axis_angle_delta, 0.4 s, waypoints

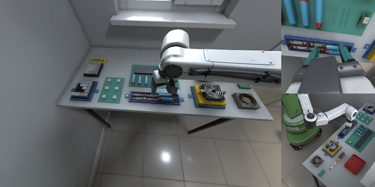R 781 165 43, 0 0 -100, 44 -90 0, 67. Base. Camera 509 209 431, 51 11 -85, 21 -98 0

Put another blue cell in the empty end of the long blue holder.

position: 4.8 8.3 0.0; rotation: 0.00 -0.01 1.00 48.4; gripper: 7.5
base: 0.0 0.0 0.0
